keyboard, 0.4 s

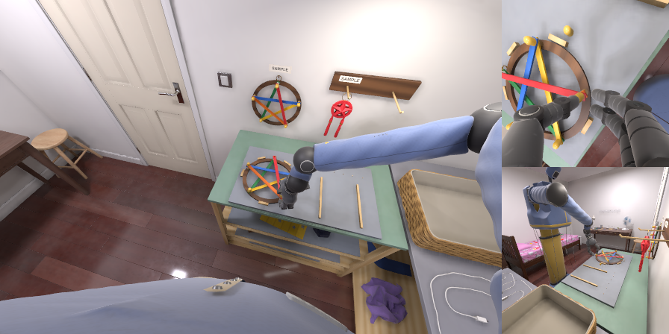R 153 805 460, -3 95 31, 12 32 -94, 19, tips 0 -22 174, 15 20 178, -15 19 178. Base. Camera 887, 0 78 63, 100 0 0

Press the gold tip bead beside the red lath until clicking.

> r3 thumb 0 -2 1
